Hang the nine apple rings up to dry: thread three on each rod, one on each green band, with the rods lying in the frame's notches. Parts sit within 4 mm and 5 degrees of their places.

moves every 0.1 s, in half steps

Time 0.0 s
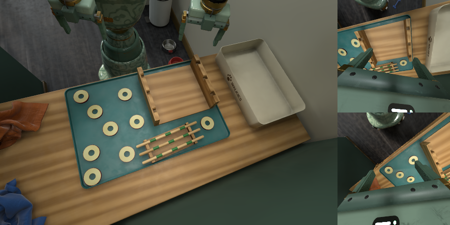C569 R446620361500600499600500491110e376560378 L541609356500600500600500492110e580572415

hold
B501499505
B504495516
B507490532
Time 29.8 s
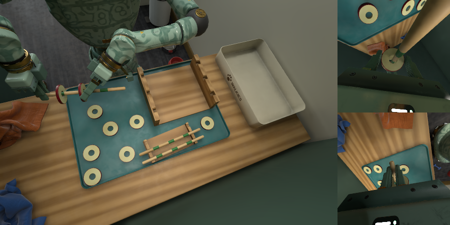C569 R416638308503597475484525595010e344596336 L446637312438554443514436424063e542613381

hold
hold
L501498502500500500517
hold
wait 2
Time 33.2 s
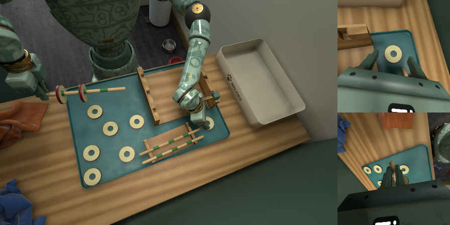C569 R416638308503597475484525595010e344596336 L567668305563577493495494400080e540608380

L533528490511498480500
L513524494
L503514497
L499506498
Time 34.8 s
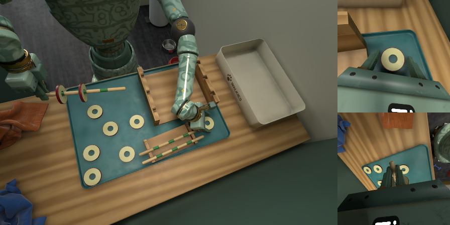C569 R416638308503597475484525595010e344596336 L572679304570571497496499400074e531618375

hold
L501498502
L501498502500500500487
hold
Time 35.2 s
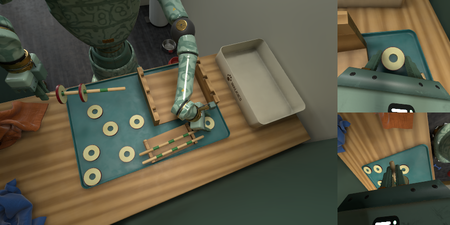C569 R416638308503597475484525595010e344596336 L572679304570571497496499400063e531618375

hold
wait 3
L499488502501500502500
L497476503497500505500
L491468505494504514500e541458517
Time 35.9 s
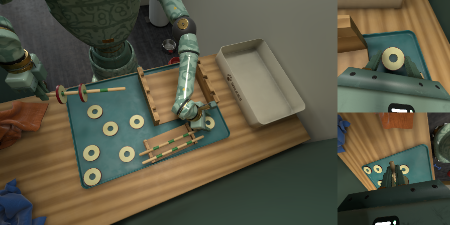C569 R416638308503597475484525595010e344596336 L571677304569572496496499400062e532616376

L483466507490506524500e555448529
L474466510488508531500
L466466510488508535500
L453462512486510538500
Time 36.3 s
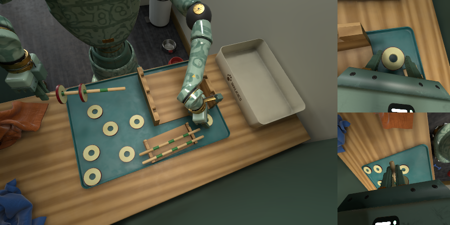C569 R416638308503597475484525595010e344596336 L567670305553584487492490401062e545607383

L443460513486510538500
L432458516486508536500
L424456519486508536500
L416456519486508536500
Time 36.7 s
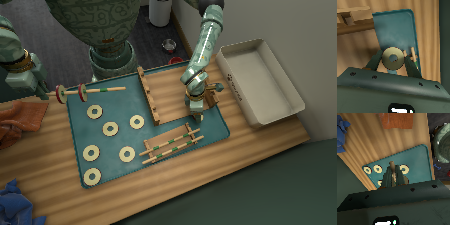C569 R416638308503597475484525595010e344596336 L553661308529592475489477403062e554601392

L410454519488510535500
L404456521488510535500e522482531
L402456521485508534500
L402458521485508534500
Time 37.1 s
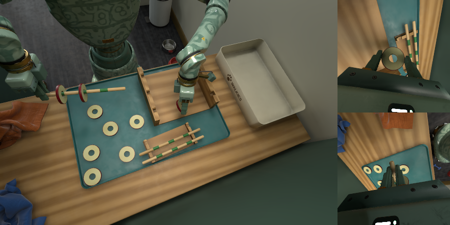C569 R416638308503597475484525595010e344596336 L534652312505593464490465407062e560597399

L399458520485508534500
L399460520488508535500
L399462520486508536500
L403464519486508536500
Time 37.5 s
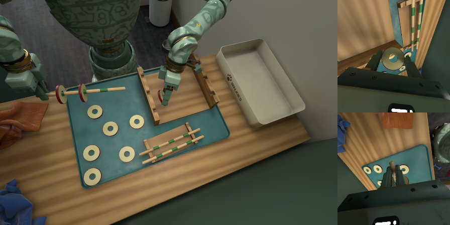C569 R416638308503597475484525595010e344596336 L514643317481587455495454412062e562598403

L409468517483508534500
L419472514483508534500
L427476514484510536500e511524515
L438480510484510536500
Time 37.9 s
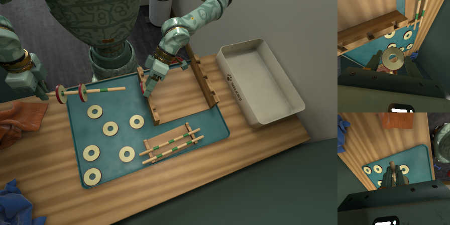C569 R416638308503597475484525595010e344596336 L499638320461576449502445417062e565602406

L448486507483508534500
L459490504485506532500
L469494501487506527500
L479496500491504517500
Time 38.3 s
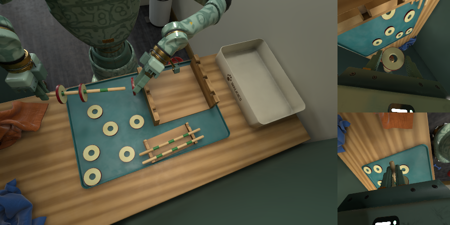C569 R416638308503597475484525595010e344596336 L488635321441557443512437423062e566610408

L487498500494502508500
L494500500
hold
L498500501501500502500
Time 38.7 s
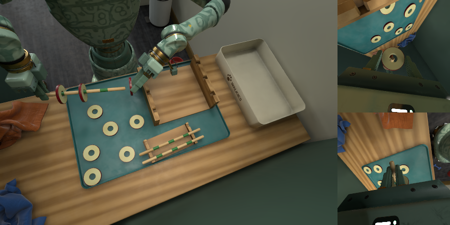C569 R416638308503597475484525595010e344596336 L486635320438554442514435425062e566611409

hold
L501498502500500500500
L498498501
L493500496
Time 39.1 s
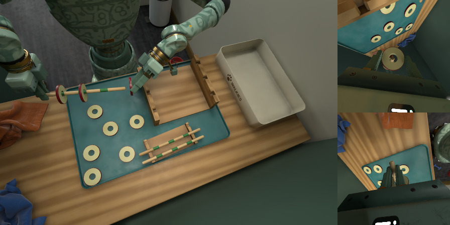C569 R416638308503597475484525595010e344596336 L486635320438553443514436425062e566612409

L483502491
L468502491
L452500492
L436498490
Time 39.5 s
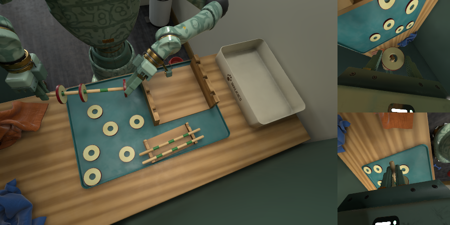C569 R416638308503597475484525595010e344596336 L480636318438554443514436425062e563612403

L428498489
L434500489
L448500493e473494464
L465502496e480494477
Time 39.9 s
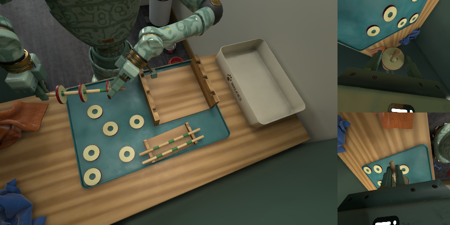C569 R416638308503597475484525595010e344596336 L466636316438554443514436425062e556611394

L479502498
L489502499
hold
L501500502
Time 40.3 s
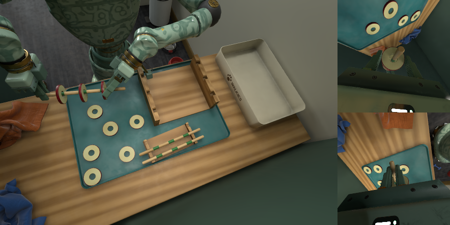C569 R416638308503597475484525595010e344596336 L464637316438554443514436425062e555611392

hold
hold
hold
L500498500500500500518
hold
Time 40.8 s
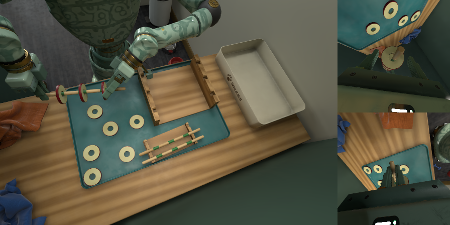C569 R416638308503597475484525595010e344596336 L464637316438554443514436425080e555611392

hold
L499500502
L501498504
L506494506
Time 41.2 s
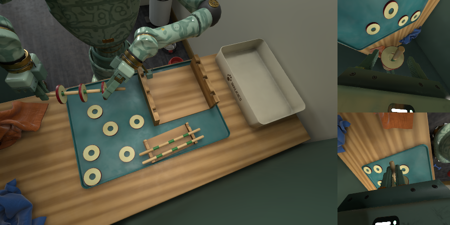C569 R416638308503597475484525595010e344596336 L464637316438554443514436425080e555611392

R503498503 L518484518
R506498505 L530470531
R516498510 L546456542
R529500518 L563446550499496498500
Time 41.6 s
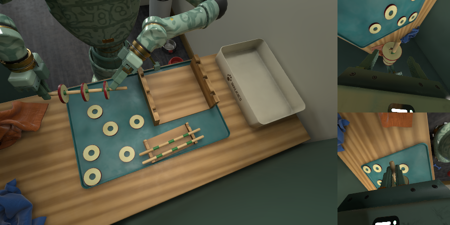C569 R417638309503597475484525595010e345596336 L470631321438553442514436425080e560608399

R547500525 L578446550501492496500
R563500535502496499500 L587450545504488493500
R577502541506494500500 L596460534506486492482
R585504545509494502500 L604470521507484489500
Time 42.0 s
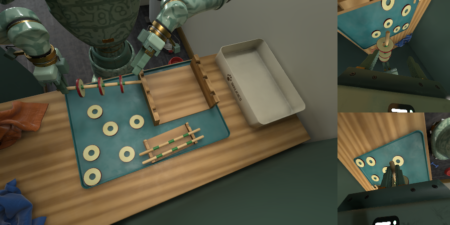C569 R432639316503597477481523596010e356593331 L491620331447558438518436425064e569601415

R590506548511494501500 L611486506509484489466
R592508549509494502500 L610502492511482488500
R591510552509494502500 L609516480512482486482
R590514550508494500500 L604530471512482486500
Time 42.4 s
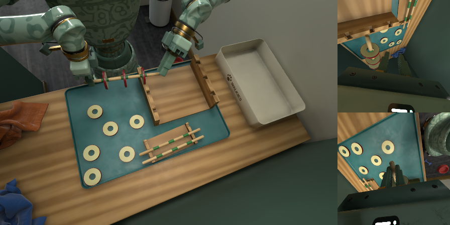C569 R452641326501599484477516596010e376590327 L514622328460567437522441423026e572600423

R590516550508494500500 L599540462512482486500e498498492
R590518550506494500500 L590550454514482485500
R590518550506494500500 L583556450516482483500
R588520551506494500500 L576562448516482483500
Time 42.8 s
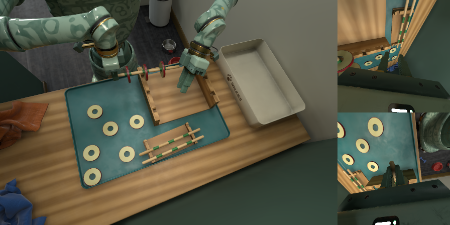C569 R471645336501599489473511596010e397590328 L532633318475577441526447419026e570600419

R588522551508496500500 L571566445516480483500
R588526549508494500500 L565570445516480483500
R583528546508494500500 L557572445518478482500
R575530542508494500500 L549572448519478480500
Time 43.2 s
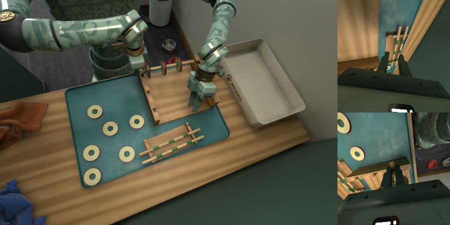C569 R489651346499600495469505595010e416594334 L545648306492586450532454417026e565603407

R562532533508494500500 L541570450521478479500e452502423
R545532524508494500500 L535570456523476478500
R525526513506496498500 L528566460519478480500
R511518507 L519566465514486483500
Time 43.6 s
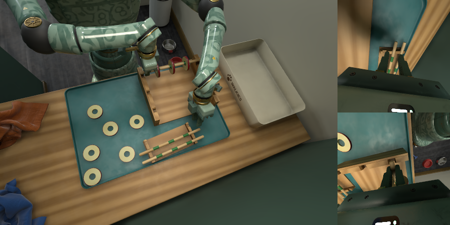C569 R497657351499600500466500594010e426600338 L552661298509592462538462416026e554605391

R502508501 L511554474507492489500
L506536484
R498500501 L502518493
L499506498
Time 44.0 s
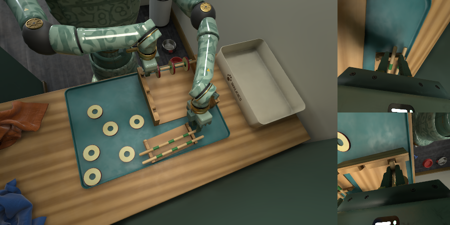C569 R498658351499600500466500594010e427601338 L554670295514593466539463416026e548609386

hold
hold
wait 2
R500504500
R502512499
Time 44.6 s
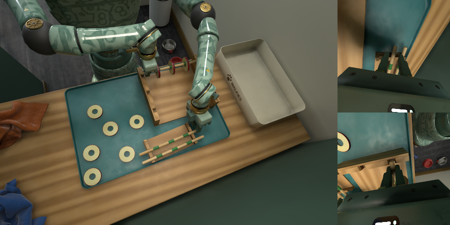C569 R498658351499600500466500594010e427601338 L553670294514593466539463416026e548609385

R502520501
R501522502
R501520502
R500516500
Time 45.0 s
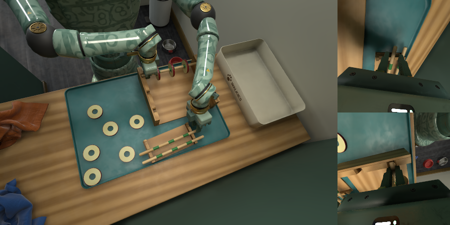C569 R498663351499600500466500594010e427604338 L553670294514593466539463416026e548609385

R500510500
R499504502
R499502502
hold
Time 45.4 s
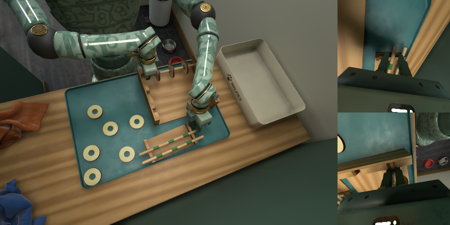C569 R498665351500600500466500594010e427606338 L553670294514593466539463416026e548609385

hold
hold
R498500501500500500516
hold
hold
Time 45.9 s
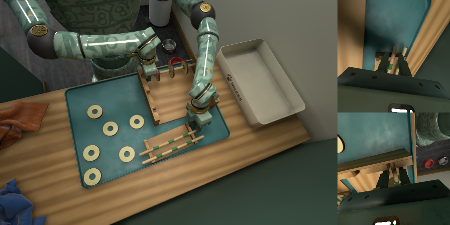C569 R498665351500600500466500594026e427606338 L553670294514593466539463416026e548609385

hold
R501492502
R503482503
R503466497498496501500
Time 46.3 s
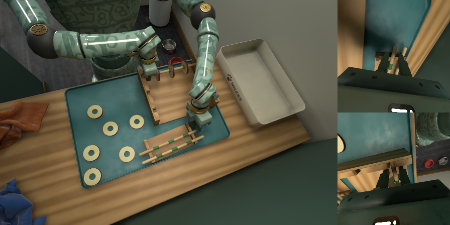C569 R498664351500600500466500594026e427605338 L553670294514593466539463416026e548609385

R500450487494488500500
R494446473489478499500
R484458461485470500500
R477472451482466501500
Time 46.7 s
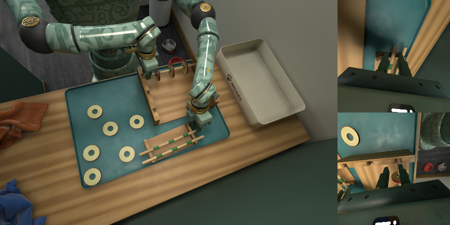C569 R497655347500600495456505589026e425599338 L553670294514593466539463416026e548609385

R474484443482466501500e471506482
R473490437482464501518
R471498433482464501500
R473506433480466504524
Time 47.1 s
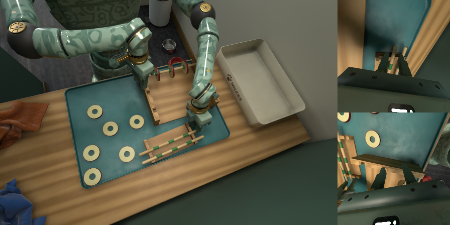C569 R491652332503598480432516571044e418601333 L553670294514593466539463416026e548609385

R475510432480466504500
R481514437480464504518
R483518438479466506500
R487522443479466506500
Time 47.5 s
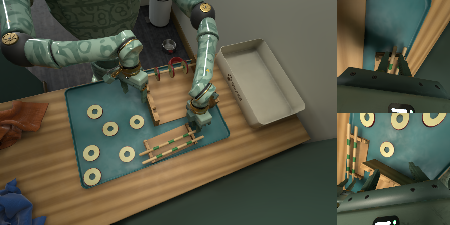C569 R487655319505595468416521549080e412607330 L553670294514593466539463416026e548609385

R491524448479466506500
R494526454479466506500
R500528458479466506500
R502528464479466506500
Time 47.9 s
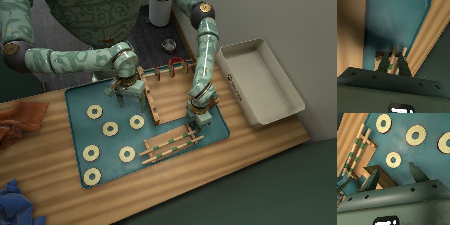C569 R485661308510589456405522523080e408614329 L553670294514593466539463416026e548609385

R503526470480466508500
R505524475480468508500
R507524481480468508500
R508522485477466507500
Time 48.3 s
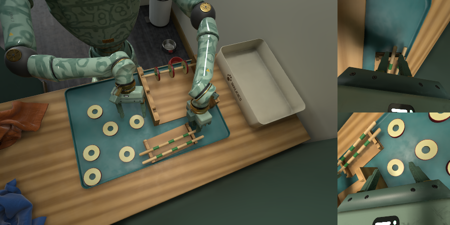C569 R486666303516583447401517497080e405620329 L553670294514593466539463416026e548609385

R509522489477466507500
R508518491480468508500
R507518496480468508500
R508516498480468508500
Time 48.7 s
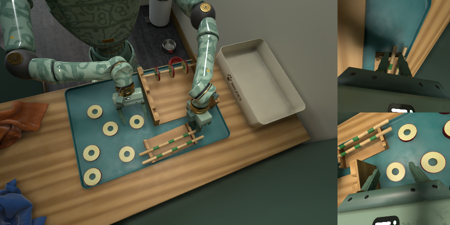C569 R488671301525576440405508471080e403623329 L553670294514593466539463416026e548609385

R506514500481472508500
R504512501485478507500
R502512499490486503500
R500508500496494501500
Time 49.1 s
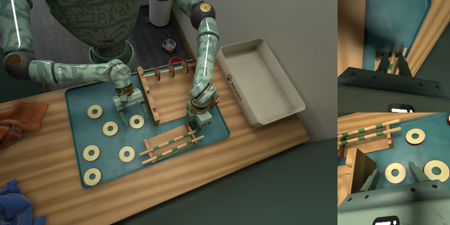C569 R489674300531571436411499455080e401625329 L553670294514593466539463416026e548609385

hold
hold
hold
R501512502 L503512495500498500500
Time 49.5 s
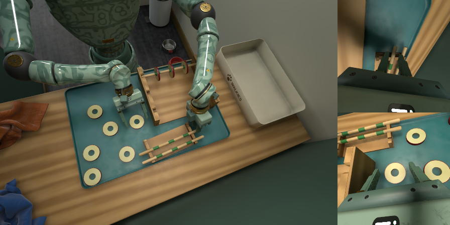C569 R489674300531571436411499455080e401625329 L553670294514593466539463416026e548609385

R502522501 L505526488
R500524500 L504532486
R500516500499500498494 L502524491500500500494
R499510502 L498512494
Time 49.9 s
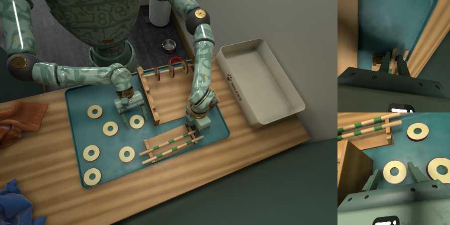C569 R490679300532570437411500455074e401628330 L554676292514593466540463416020e544613383

L499506496
hold
hold
hold
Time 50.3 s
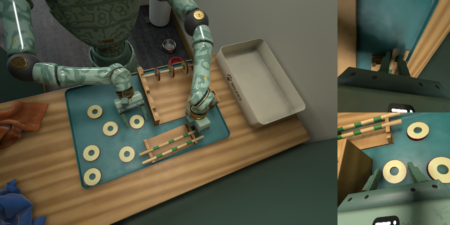C569 R490680301532570436411500455074e401628330 L554677291514593466540463416020e543614382

R500498500500500500487 L501498502499500498480
hold
hold
L498498501
R500498500500500500497
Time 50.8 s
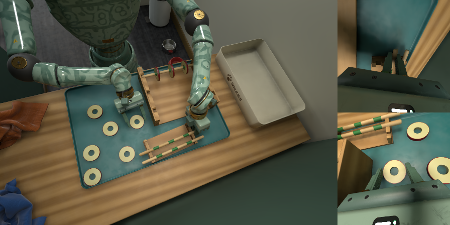C569 R490680300532570436411500455063e401628330 L554677291515593466540463416010e543614382

hold
hold
R499500502
hold
R499492502
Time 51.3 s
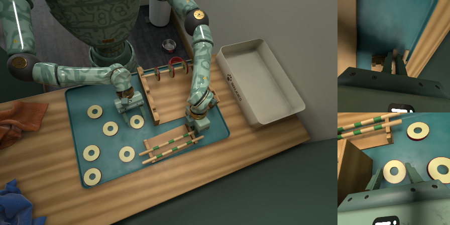C569 R490680300532570437411500455062e401628330 L554676291515593466540463416010e543614382

R498478501502500499500 L501496502
R498466501509502495500 L502484506
R498462501518506490500 L502466512501498502500
R498462501527510486500 L505454530501490502500
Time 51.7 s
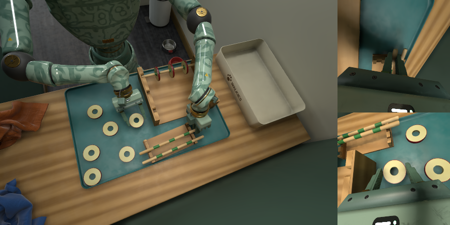C569 R489673300534574442410508458062e399625329 L554672293515593466541463417010e545612383

R498464501532510482500 L511448555503480503500e549456544
R498468501534510481500 L513450578504474505500e559450557
R498466501534510481500 L511450593506474505500
R498466501535510483500 L507456600506474505500
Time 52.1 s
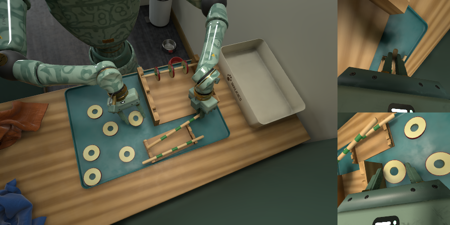C569 R489666300540582459409529470062e395623327 L557661309519594471555465424010e557603394

R498464501535510483500 L501456600506476505500
R501466502535510483500 L493460600506478505500
R502464501535508483500 L489460602506478505500
R507462502535506483500 L483460601506478505500
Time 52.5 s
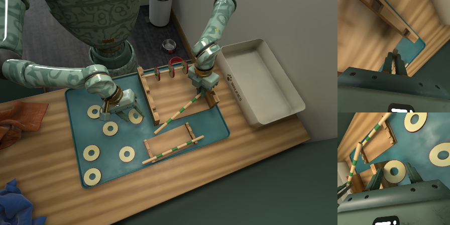C569 R489659300549584477413546485062e392621327 L556653329521595476568469434010e566596410

R507460502537506483500 L476460601506478505500
R509460503537506483500 L471462599506476505500e516466560
R514460504537506485500 L464462595506476505500
R520460504535504485500 L459460592506476505500
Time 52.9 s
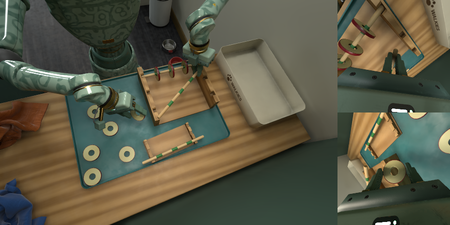C569 R492651301558581497419558503062e392620326 L550645349522596482578472445010e570590423

R522458504535504485500 L456460591505478503500
R525458505537502485500 L458464584505484503500
R527460506537502485500 L466470567
R530466508537500485500 L477480547502496501500
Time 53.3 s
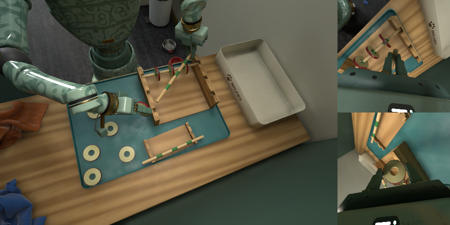C569 R498643302567572517426564521062e398619327 L543638365522596486583473451010e571585432

R530470510535498485500 L487490525
R526474511535496485500 L493494511
R525480513534496488500e540494515
R521486514526496490500 L499498502
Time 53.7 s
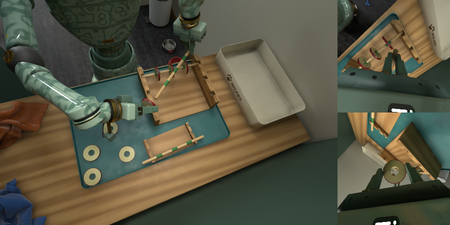C569 R503639304573559535432564536062e407619329 L541637367522597487584474452010e571584434

R515490516515498493500
R510496514
R504496507502500499500
R501498504
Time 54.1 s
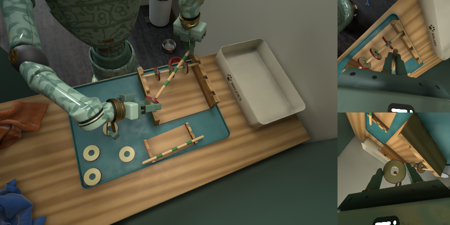C569 R505638306574556538433563538062e409618330 L541637367522597487584474452010e571584434

hold
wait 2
R503498510
R510496520
R519498534
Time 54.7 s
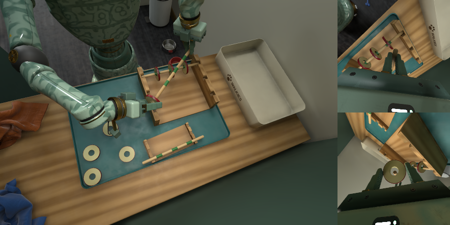C569 R506638308574556538433563538062e409619330 L541637367522597487584474452010e571584434

R525498549
R534500565
R543498579
R548500588
